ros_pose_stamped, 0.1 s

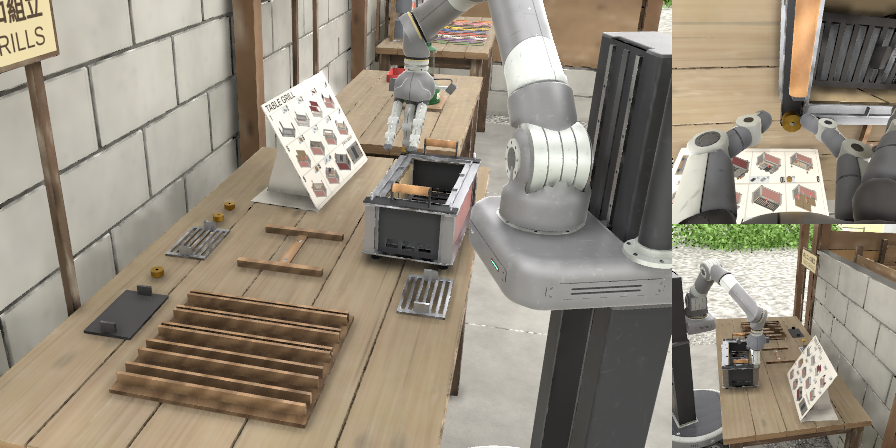R 149 -622 174, 3 6 -100, 42 90 7, 36, tips 0 -28 175, 30 125 157, 0 31 178, -30 125 157. Base. Camera 540 1072 724, -11 -90 -41, -99 11 1
pose: {position: {x: 0.1489, y: -0.6217, z: 0.1743}, orientation: {x: 0.216, y: 0.976, z: 0.033, w: 0.006}}
gripper: {position: 0.0359}
thumb: {thumb_x: 0.0000, thumb_y: -0.0278, thumb_z: 0.1753}
index: {index_x: 0.0303, index_y: 0.1251, index_z: 0.1565}
middle: {middle_x: 0.0000, middle_y: 0.0314, middle_z: 0.1784}
ring: {ring_x: -0.0303, ring_y: 0.1247, ring_z: 0.1568}
base: {forward: 0.0000, left: 0.0000, turn_left: 0.000}

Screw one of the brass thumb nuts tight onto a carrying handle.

pose: {position: {x: 0.1644, y: -0.6350, z: 0.1721}, orientation: {x: 0.217, y: 0.976, z: 0.031, w: 0.005}}
gripper: {position: 0.0220}
thumb: {thumb_x: 0.0000, thumb_y: -0.0291, thumb_z: 0.1753}
middle: {middle_x: 0.0000, middle_y: 0.0254, middle_z: 0.1784}
ring: {ring_x: -0.0303, ring_y: 0.1241, ring_z: 0.1566}
base: {forward: 0.0002, left: 0.0000, turn_left: 0.000}
